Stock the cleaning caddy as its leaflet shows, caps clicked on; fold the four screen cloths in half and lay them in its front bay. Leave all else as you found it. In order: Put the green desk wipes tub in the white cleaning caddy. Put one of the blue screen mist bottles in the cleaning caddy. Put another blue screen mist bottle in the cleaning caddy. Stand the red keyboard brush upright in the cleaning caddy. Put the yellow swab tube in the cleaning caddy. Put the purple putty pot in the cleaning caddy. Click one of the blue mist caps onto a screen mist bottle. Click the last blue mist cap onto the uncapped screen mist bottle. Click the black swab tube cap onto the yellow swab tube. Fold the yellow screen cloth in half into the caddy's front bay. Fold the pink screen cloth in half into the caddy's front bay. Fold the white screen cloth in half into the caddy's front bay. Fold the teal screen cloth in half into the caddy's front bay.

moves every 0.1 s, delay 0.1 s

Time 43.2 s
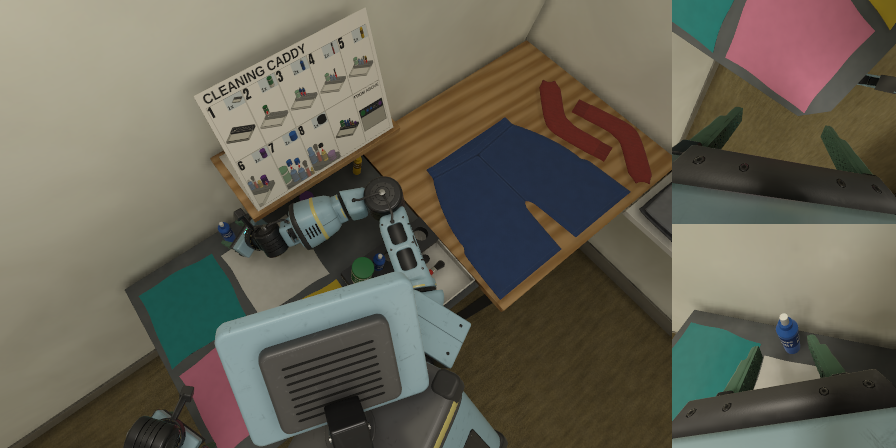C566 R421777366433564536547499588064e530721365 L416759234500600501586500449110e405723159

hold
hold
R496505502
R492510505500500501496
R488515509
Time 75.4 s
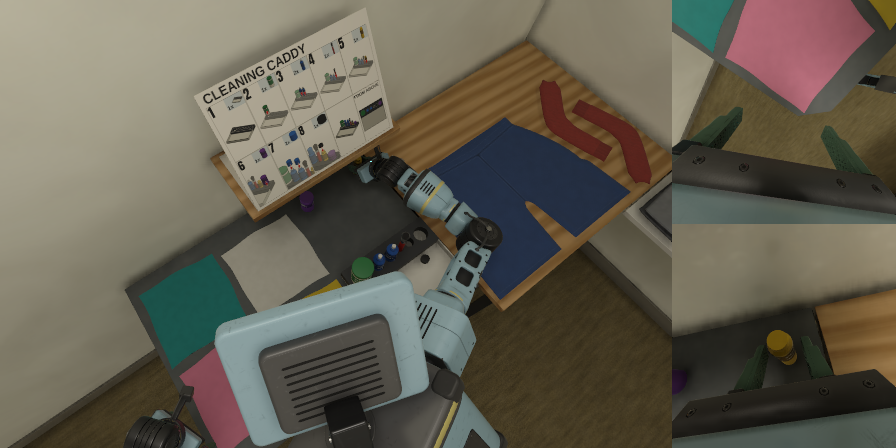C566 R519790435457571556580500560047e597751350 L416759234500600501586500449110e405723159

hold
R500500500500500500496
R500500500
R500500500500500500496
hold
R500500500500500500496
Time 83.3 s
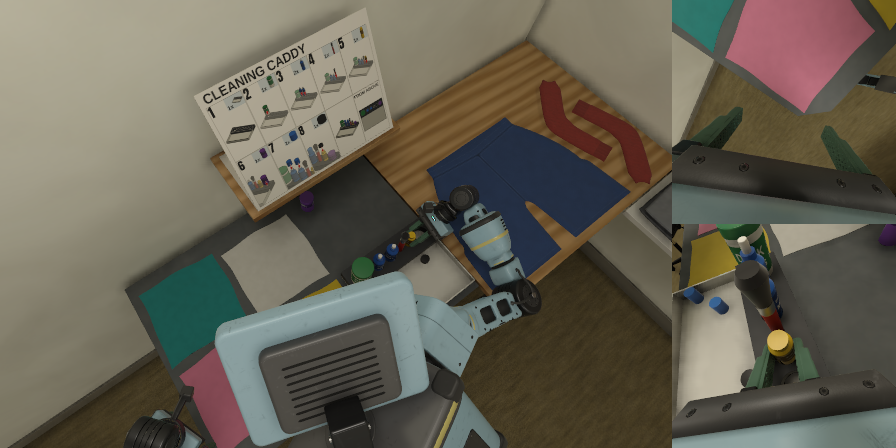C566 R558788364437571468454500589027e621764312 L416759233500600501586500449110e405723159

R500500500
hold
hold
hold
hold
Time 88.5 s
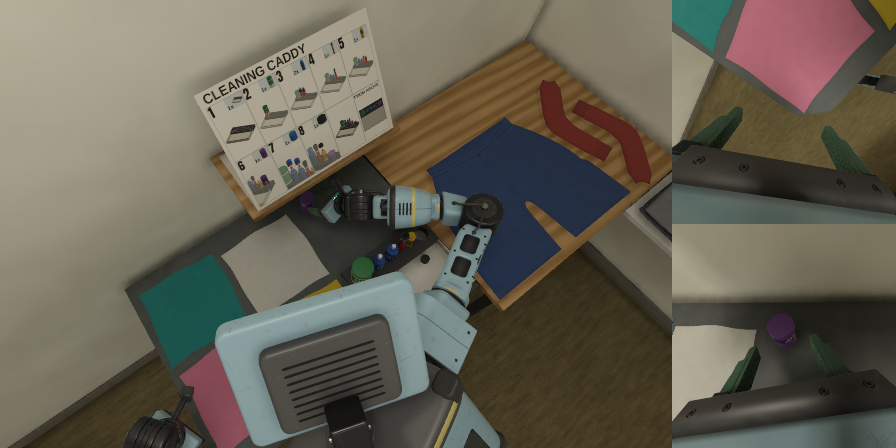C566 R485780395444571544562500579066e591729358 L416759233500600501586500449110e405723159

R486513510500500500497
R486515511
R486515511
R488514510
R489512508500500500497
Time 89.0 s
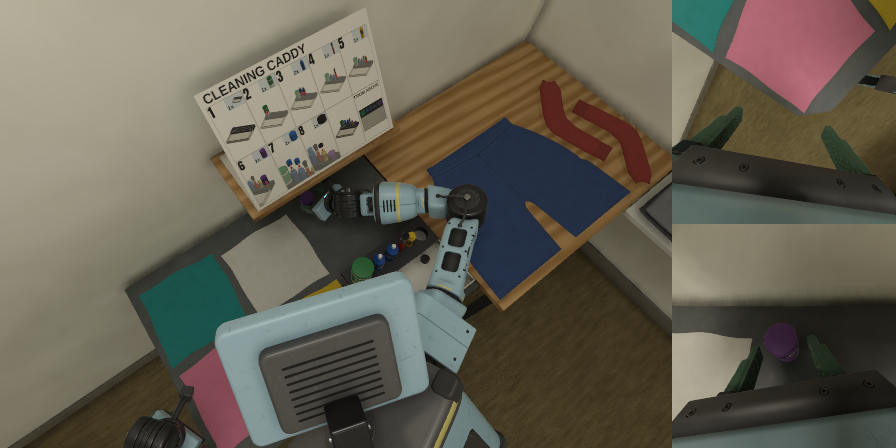C566 R478788400444570544562500579063e581726362 L416759234500600501586500449110e405723159

R492509506
R494505504
R497503502
hold
hold
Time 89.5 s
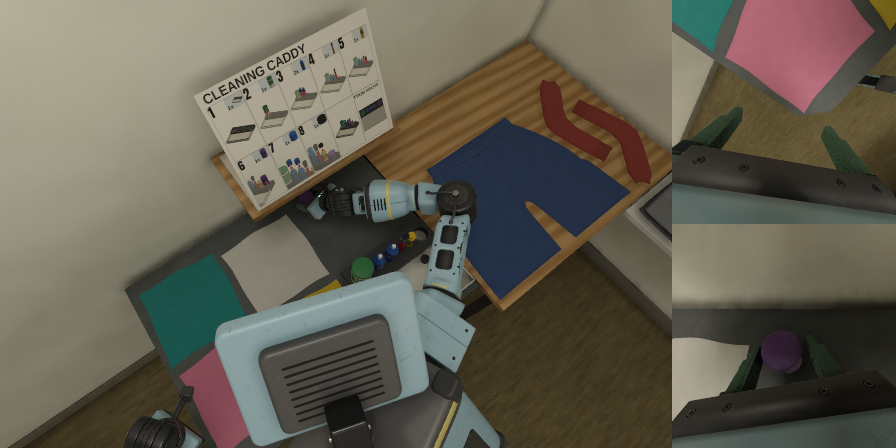C566 R475791402444571544562500579060e576725364 L416759234500600501586500449110e405723159

hold
hold
hold
R501499501
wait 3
R500500500500500500496
hold
R500500500500500500496
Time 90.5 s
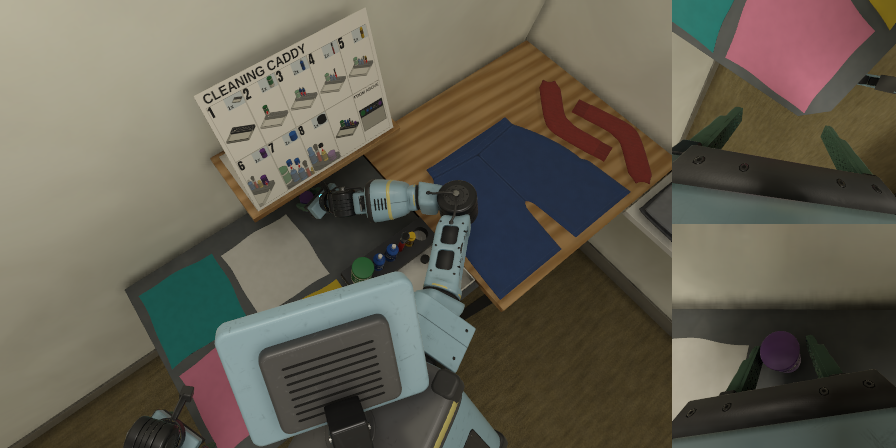C566 R475790402444571544562500579056e577725364 L416759234500600501586500449110e405723159

R500500500500500500496
hold
R500500500500500500496
hold
R500500500500500500496
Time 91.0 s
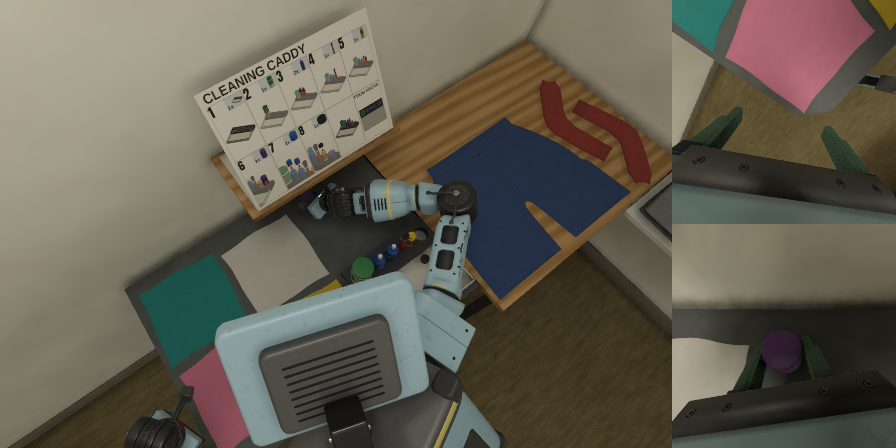C566 R475790402444570544562500579048e577725364 L416759233500600501586500449110e405723159

hold
R500500500500500500496
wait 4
R502491498
R505481495
R512473493500497500500
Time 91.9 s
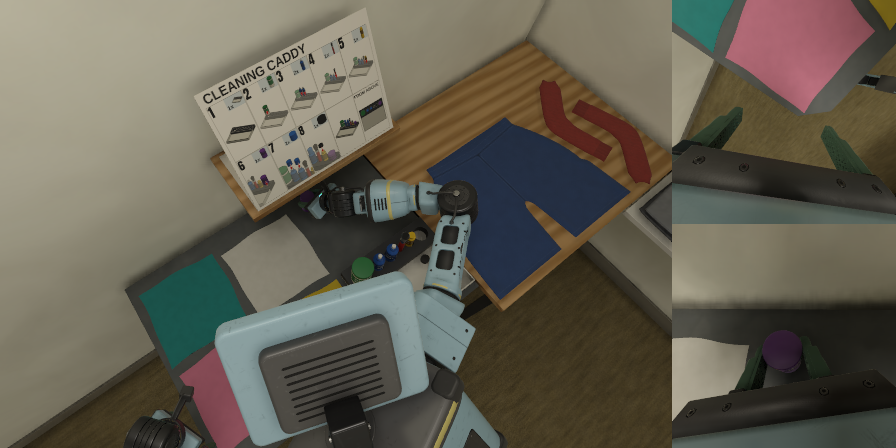C566 R476788402444571544562500579045e579725363 L416759234500600501586500449110e405723159

R521473493500494500500
R531480496500489500500
R539488498500485500500e542519477
R542494499500484500500
R542495499500484500500
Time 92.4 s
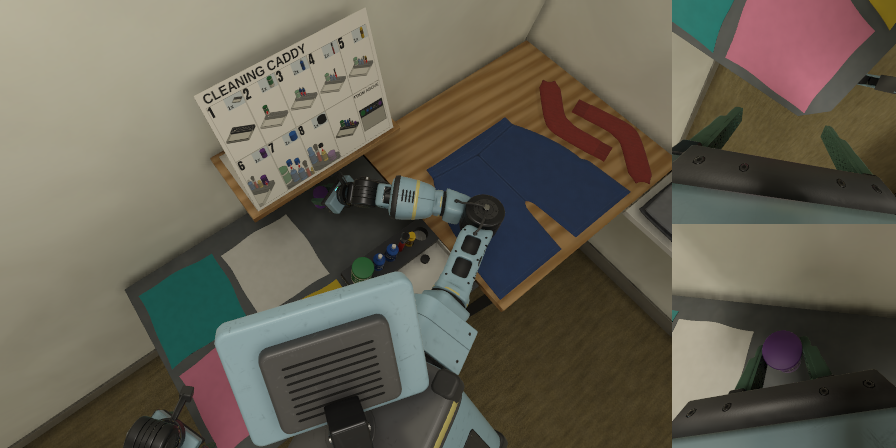C566 R491777399438571533547500588045e599733352 L416759234500600501586500449110e405723159

R541494499501484500500
R542494499501484500500
R544495498500484500500
R544496497500484499500
R543498494501483499500
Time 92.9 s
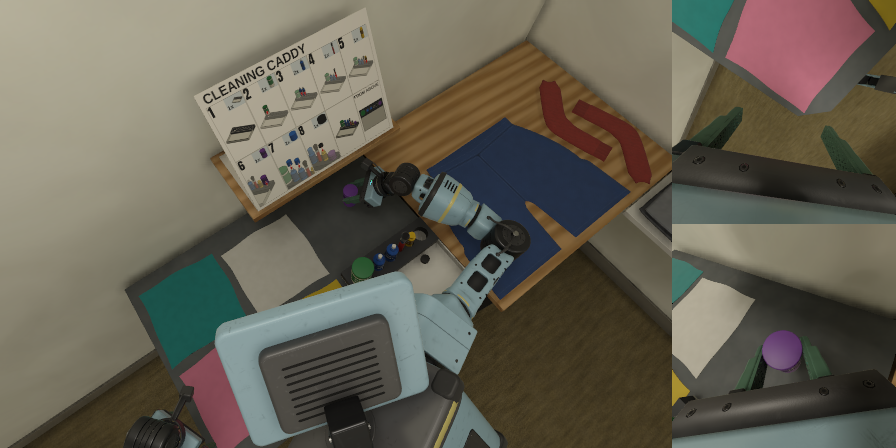C566 R515775398431571514520501598045e611742340 L416759234500600501586500449110e405723159

R543500491501483500500e512509483
R543501488500483500500
R543502487500484499500
R543503487500484499500
R544502487500483499500
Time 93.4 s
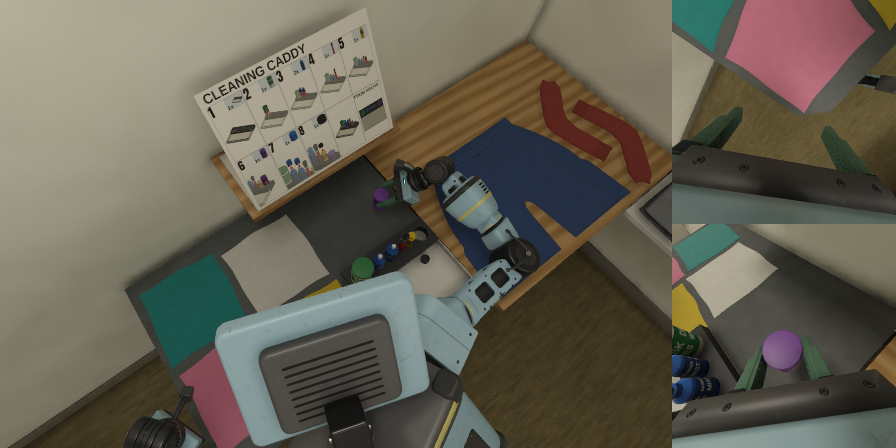C566 R538774392430571493490500599045e617747331 L416759234500600501586500449110e405723159

R543502486500483499500e505500493
R542503484500484499500e507497491
R538503477500486499500
R533504471500488499500
R525504468500491500500
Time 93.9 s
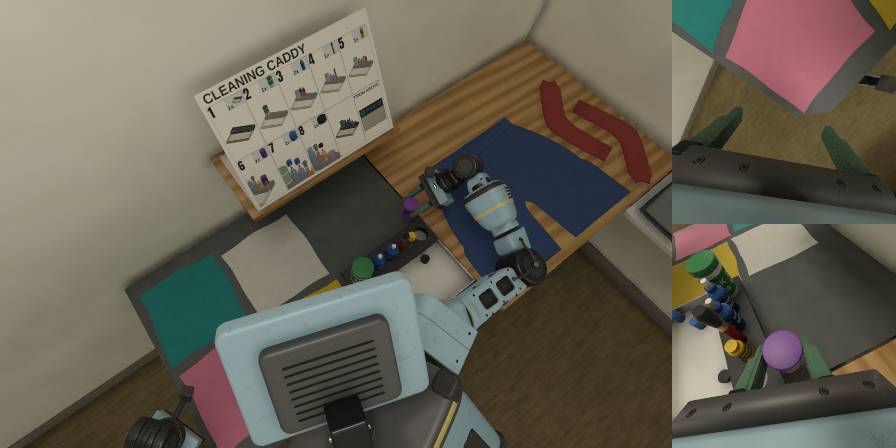C566 R560775382435571474462500593045e621748324 L416759234500600501586500449110e405723159

R518505470500493500500
R511507478
R506508488
R502505495
hold
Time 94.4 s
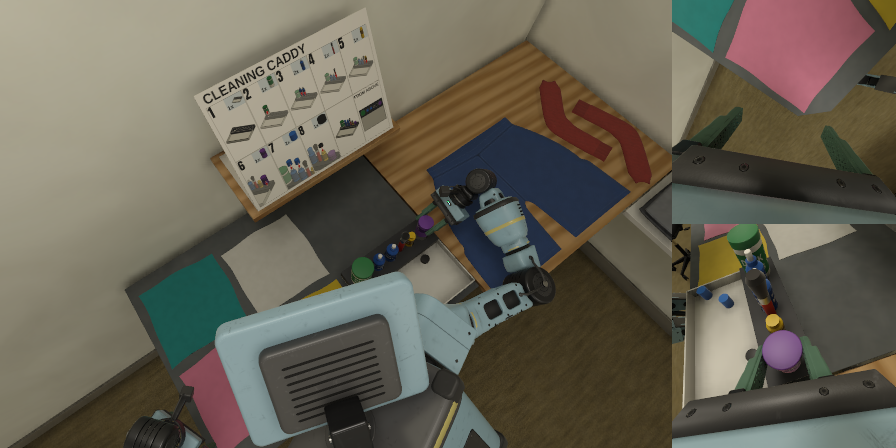C566 R567778371437571468455500589045e625751316 L416759234500600501586500449110e405723159

hold
R500500500
R501501500
R503503500
R502504500
R501505500
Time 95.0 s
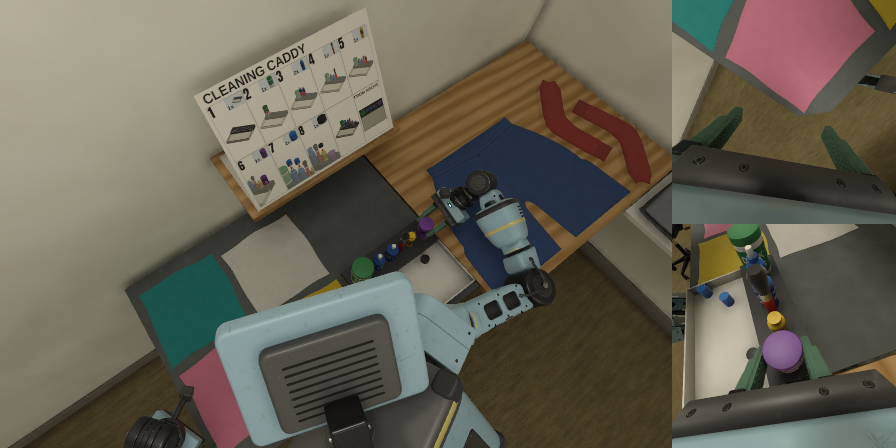C566 R568779371437571468455500589045e625751315 L416759234500600501586500449110e405723159

R500506500e501497500
R500506500e501497500
R500500500
hold
hold
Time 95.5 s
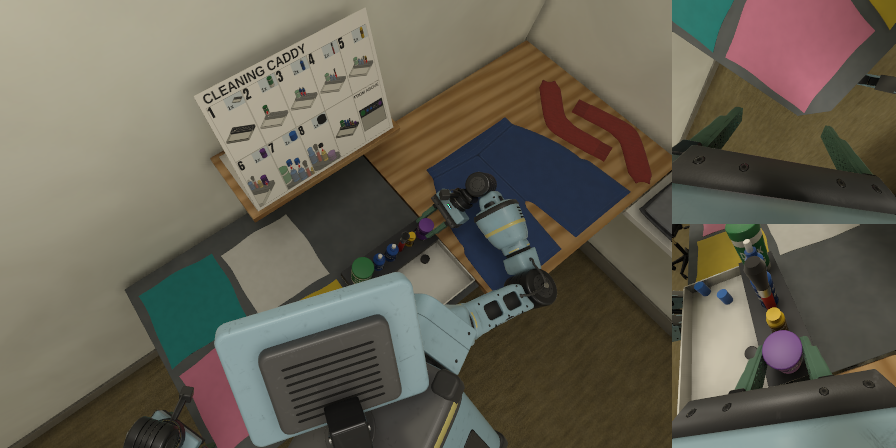C566 R568781371437571469455500589045e625751315 L416759233500600501586500449110e405723159

hold
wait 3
R499499500
R498499500
R497501500
R498504500
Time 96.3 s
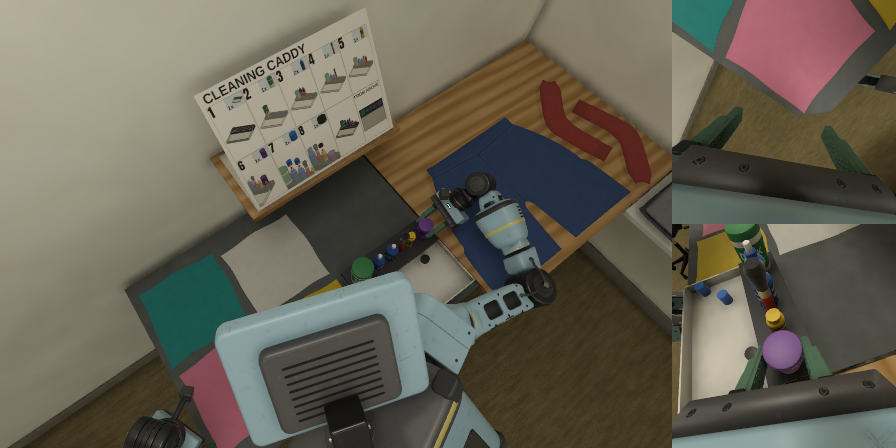C566 R567781371437571468455500589045e625751315 L416759234500600501586500449110e405723159

R500505500
R501506500
R500506500
R500506500
R500505500
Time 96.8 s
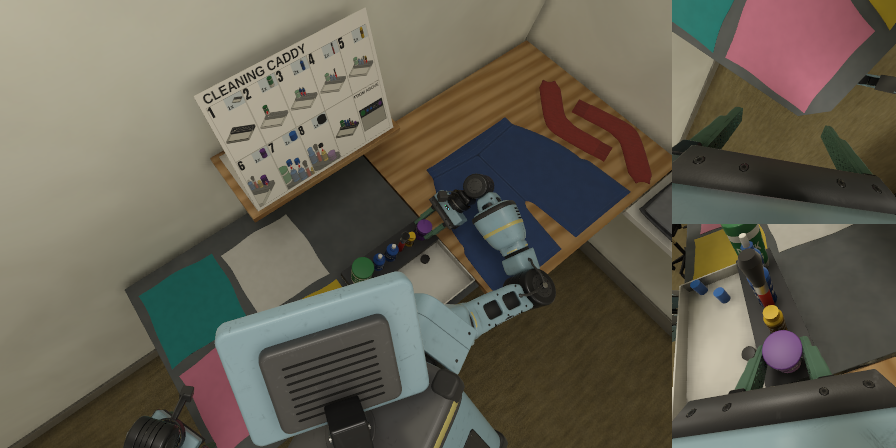C566 R567784371437571468455500589045e625752315 L416759234500600501586500449110e405723159

R500505500
R500506500
R501506500
R500505500
R500505500
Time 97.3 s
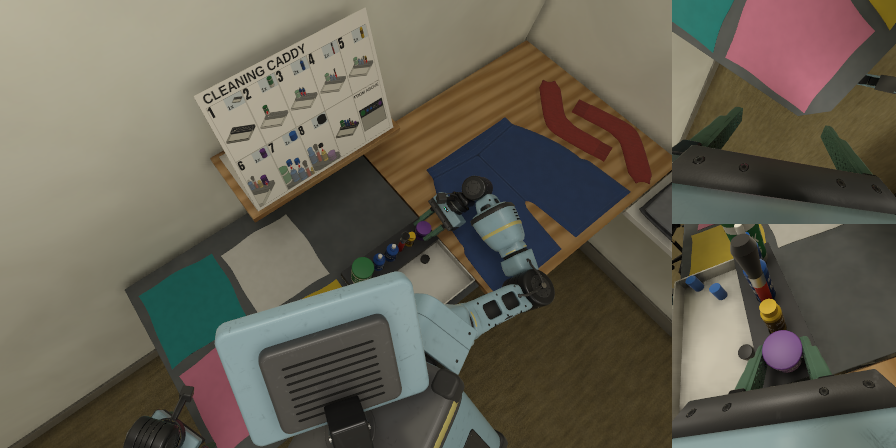C566 R567787371437571468455500589045e624753315 L416759234500600501586500449110e405723159

R500506500
R500506500
R500500500
hold
hold
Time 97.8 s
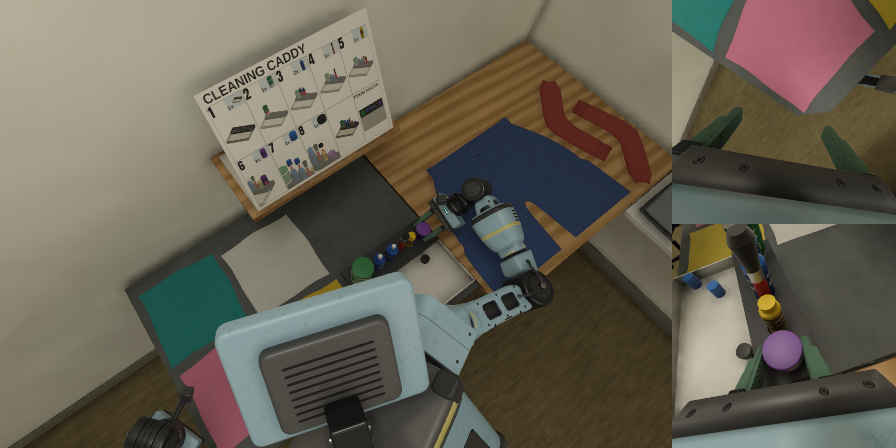C566 R567788370437571468455500589045e624753315 L416759234500600501586500449110e405723159

hold
hold
hold
R500500500500500500515
hold
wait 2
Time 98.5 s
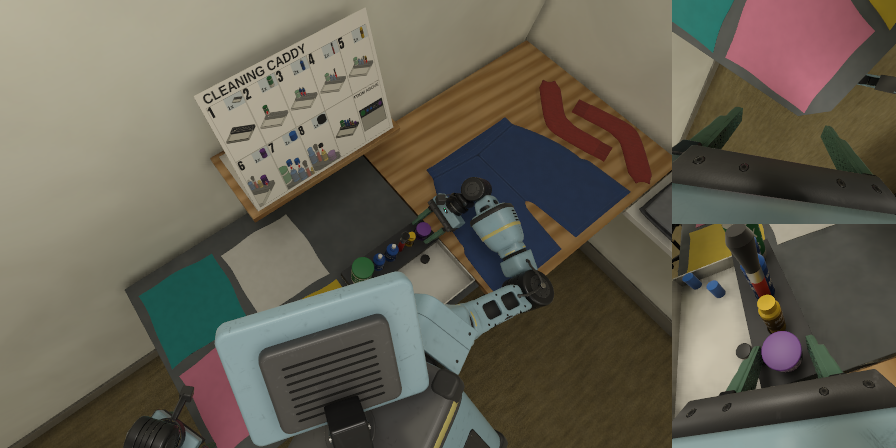C566 R567788370437571468455500589060e624753315 L416759234500600501586500449110e405723159

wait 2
R509488505
R518476509
R522471511e502483509
R520474509e504475509
R512483506e503482505
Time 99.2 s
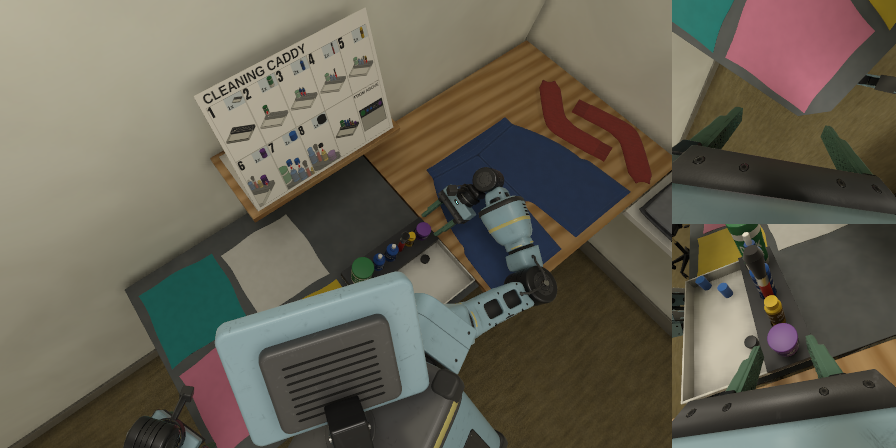C566 R575777375437571468455500589060e625746317 L416759234500600501586500449110e405723159

Re501492503
hold
hold
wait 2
R500498500e498505501 L500498500
R500492500e494512502 L500492500e500504504
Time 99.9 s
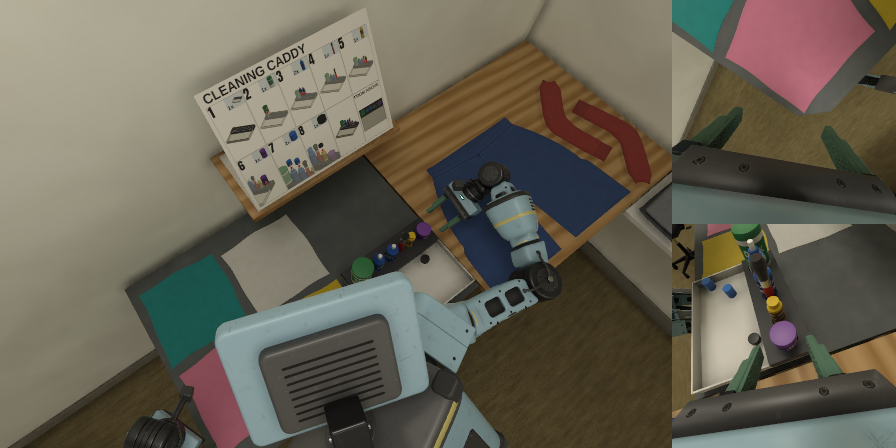C566 R576776375437571468455500589060e625745318 L416758233500600501586500449110e405723159

R500484500e492511504 L500484500e500504506
R499478501e491506505 L500477500500500501500e501498507
R500472501e491500506 L500472500e502491507
R500471501501499500500e492494506 L500471500e502487506
R500476500e494491504 L500477500e503486503
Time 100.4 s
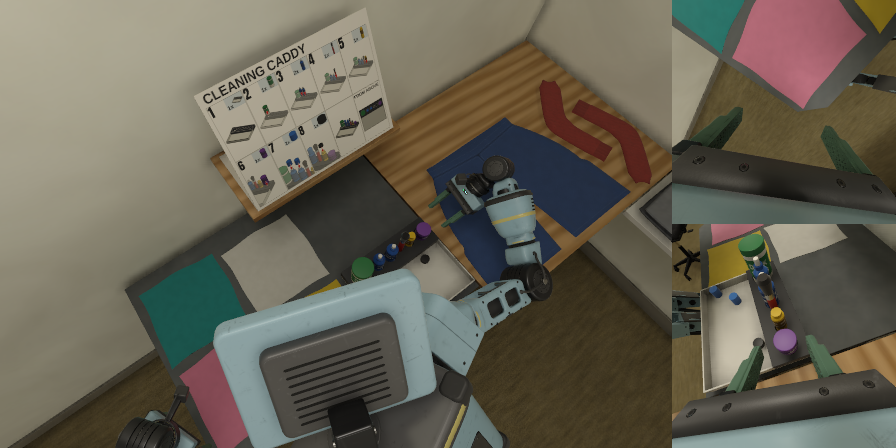C566 R576765375437571469455499589060e621747320 L416747234499600501586501449110e405720163

R499478500e495489503 L499478500500500500500e503485502
R500478500e497486502 L500477500e503485502
R500478500e499483502 L500478500e504486503
R500482500e500482500 L500484500e504488502
R500488500e501483499 L500490500e505488499
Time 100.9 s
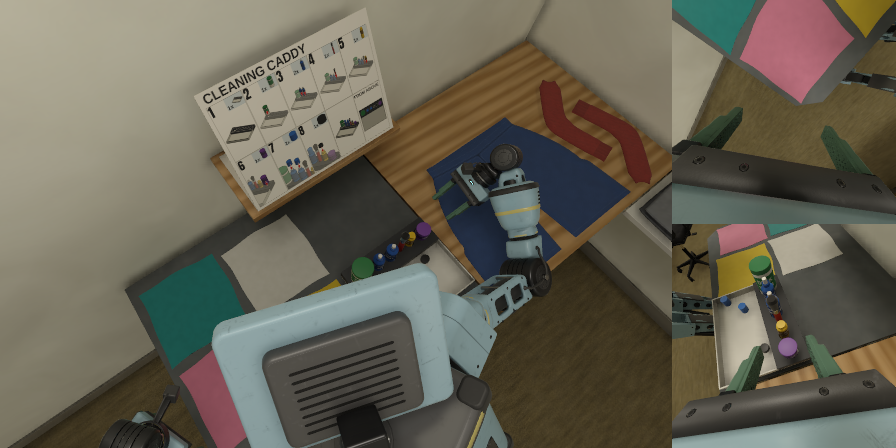C566 R576753375437571468454499589060e620739321 L416735234499600501586501449110e407713164

R501496499499500499500 L500498500499500499500
hold
R500501500
hold
hold
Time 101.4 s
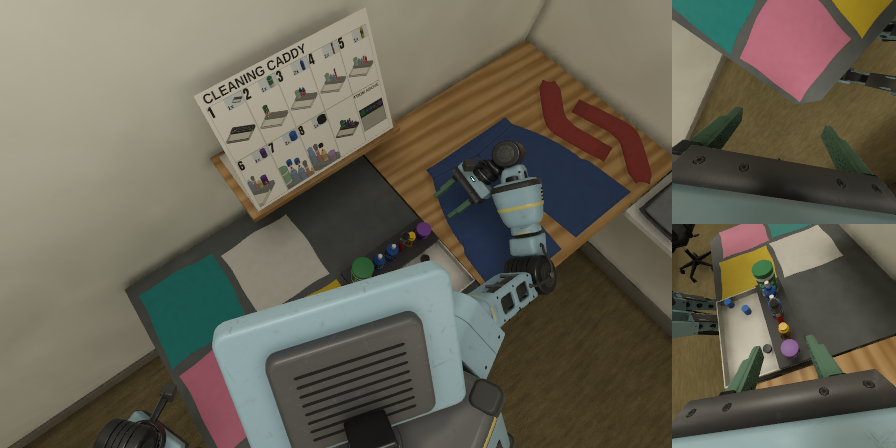C566 R576751375438571468454500589060e620737321 L416734234500600500586500449110e408711164

B499500499
B496497490
B490493474
B483488457
B477484444
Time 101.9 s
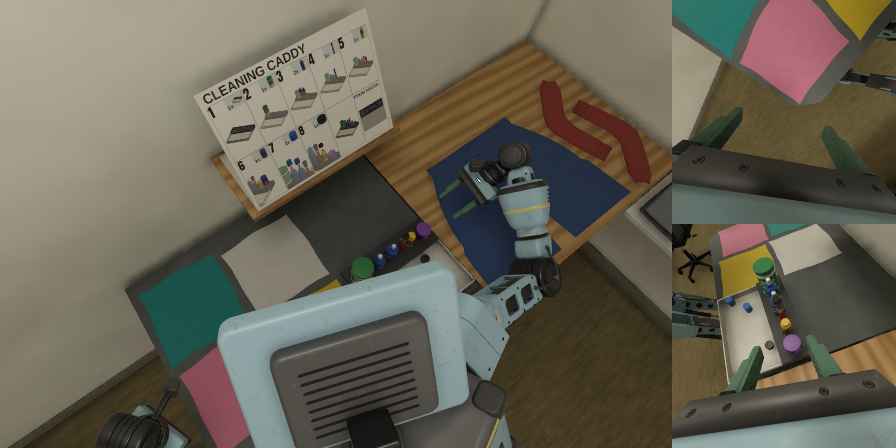C566 R586751373436571471459500591060e631737315 L420734240500600500583500444110e409711173

B473482436
B471481432
B471482432
B474484438
B479486449
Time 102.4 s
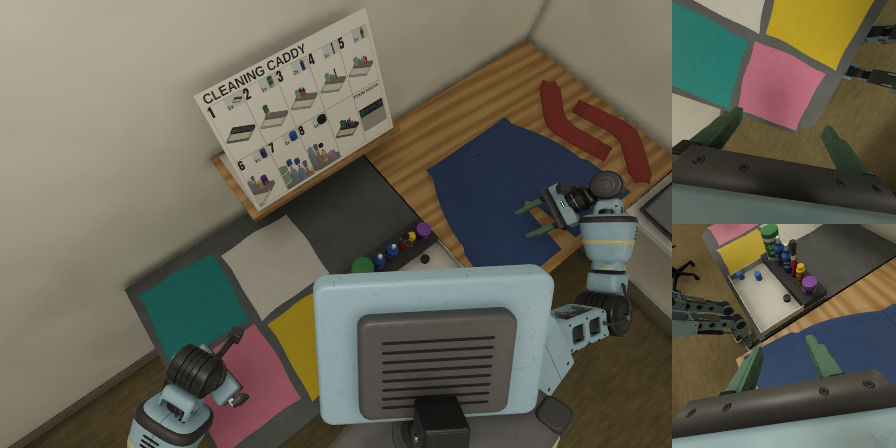C566 R640751356431571487482500598060e669737289 L446733266500600500567500426110e419711204

B485490463
B492495480
hold
hold
hold
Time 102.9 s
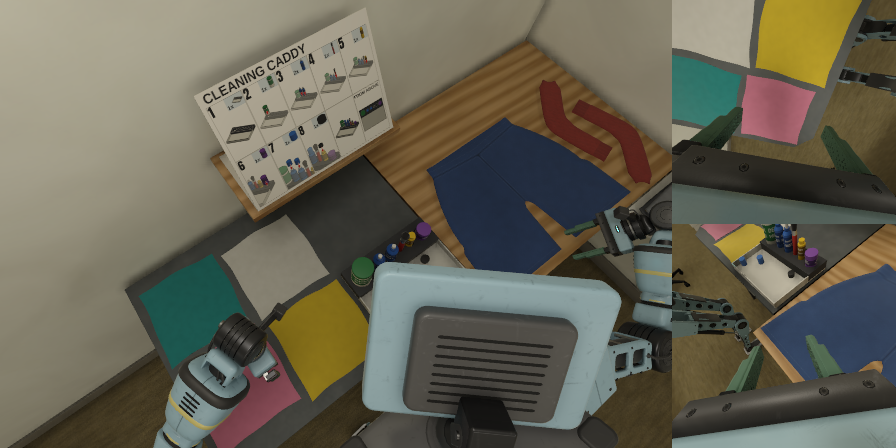C566 R659751346430571494491500600060e678737279 L457733274500600500560500420110e423711213

hold
hold
hold
hold
hold
R499501500
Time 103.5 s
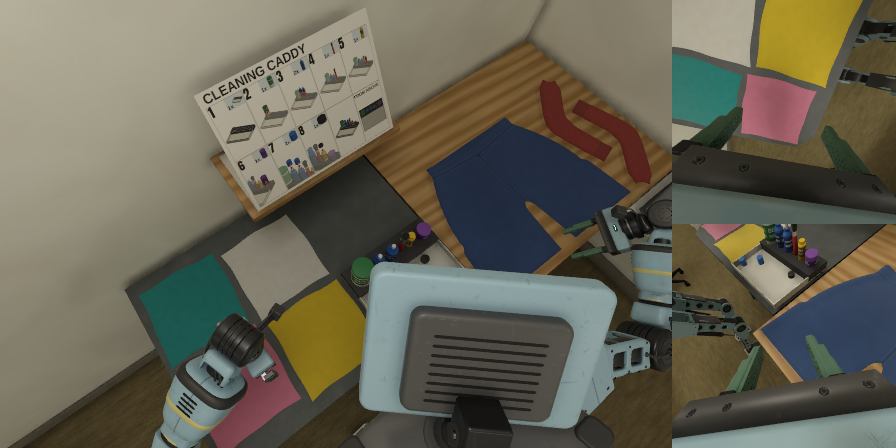C566 R658751346430571493491500600060e678737279 L457734275500600500560500420110e423711213

R498502501
R495503502499499500500
R491504502
R488506503498499500500e496506505
R486508504498498501500e494509507
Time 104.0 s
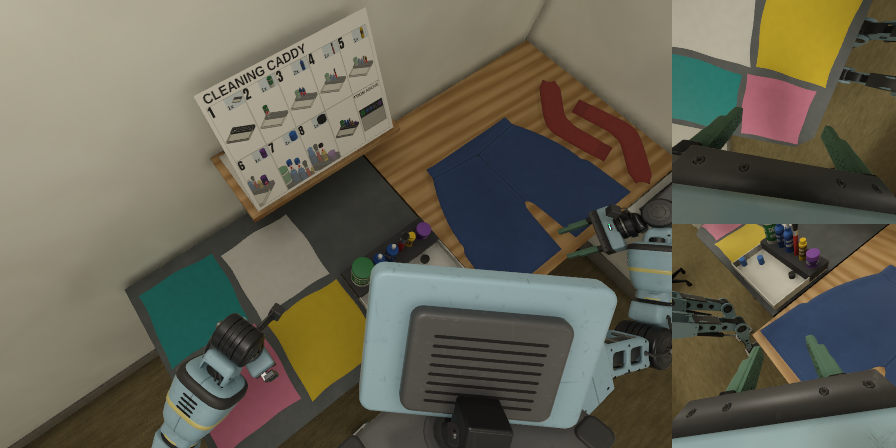C566 R655753347430571491490502599060e678738281 L457733274500600500560500420110e423711213

R483509505497498501500e494508509
R480509505497498500500e494508509
R476510505497497500500e493509510
R473510506497496500500e492509511
R470510506497496500500e491509513
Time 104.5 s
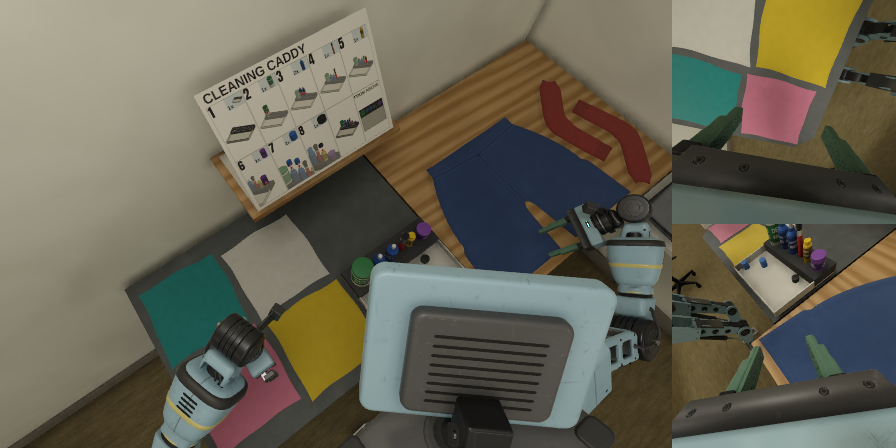C566 R643758350430570483484508598060e674743286 L457733274500600500560500420110e423711213

R468510506497496500500e490510514
R465510505497495500500e489510515
R463509505497495499500e488510517
R460508504497494498500e487509518
R458507503498494498500e486508519
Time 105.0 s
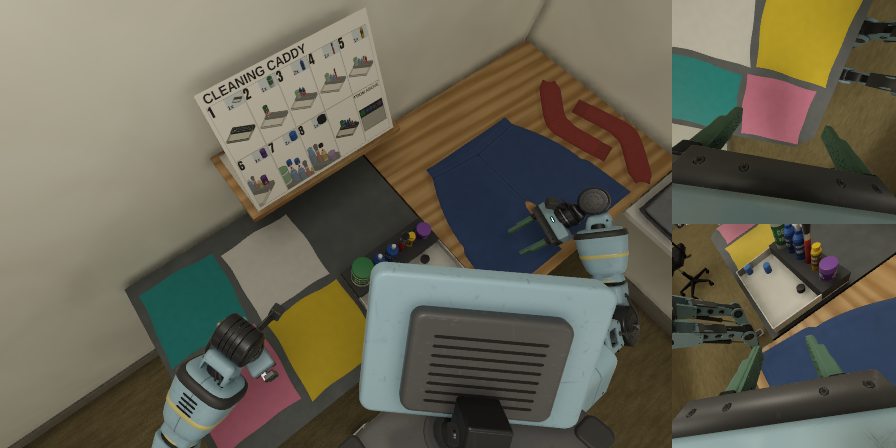C566 R624764352434570473475514596060e668748295 L457734274500600500560500420110e423711213

R457505502499494498500e485508519
R457505501499494498500e484507520
R455503499499493497500e483506521
R454501498500493497500e482504522
R455500496501493496500e482503522
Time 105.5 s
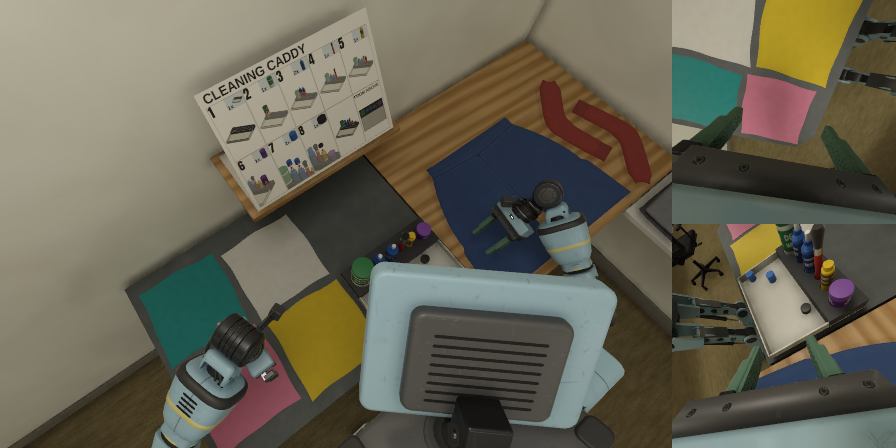C566 R600766353441572463464517592060e659751306 L457733275500600500560500420110e423711213

R456498494501493496500e482501523
R457497493502493495500e482499523
R459497491503493495500
R461496490503493495500
R463496488504493495500e482494522
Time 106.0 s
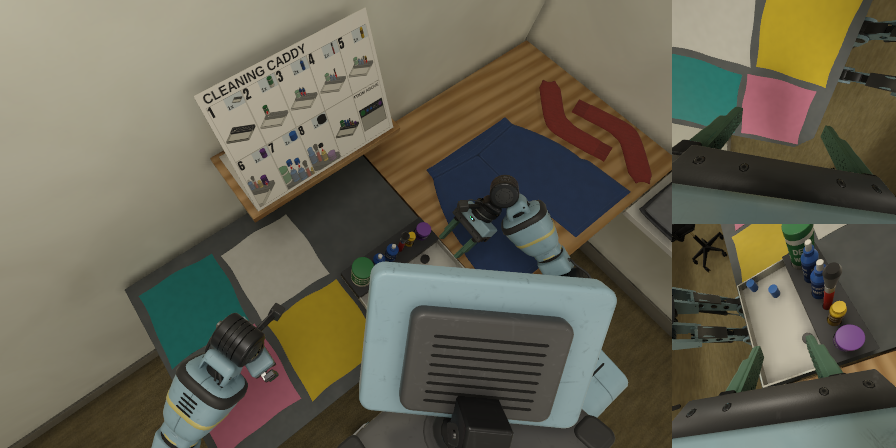C566 R577765348454579459453518586060e649750318 L457733274500600500560500420110e423711213

R466496488505494494500e484491521
R469496487505494494500e484490520
R471496486506494494500e484489519
R474497486506495494500e485488518
R478497486506496495500e487487517
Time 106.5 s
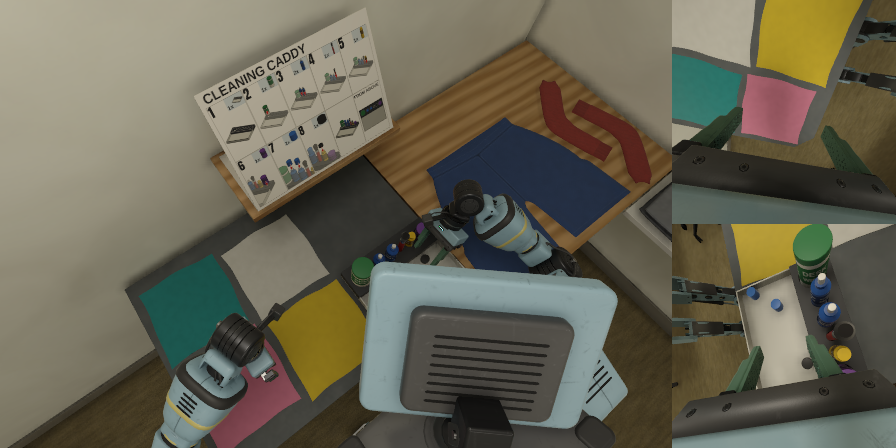C566 R560763341469587463445516582060e640745329 L457733275500600500560500420110e423711213

R481497486507496494500e488486517
R484498486507496494500e488485516
R487499487507497495500e489484514
R490500488507497495500e491484513
R492500490507497495500e491483512
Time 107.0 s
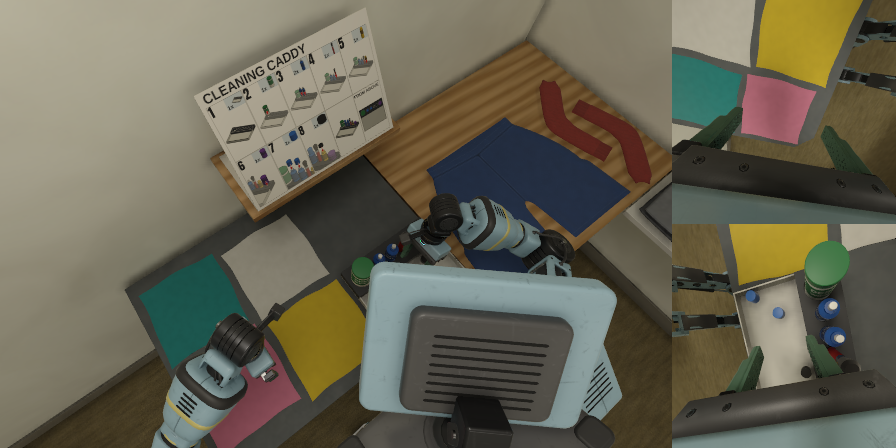C566 R552762334481594473441511580060e633737337 L457734274500600500560500420110e423711213

R494501491507498495500e491483511
R496502491507499495500e493483510
R499502492506499495500e494484509
R500501493506499496500e494486507
R501502495506499496500e495485507
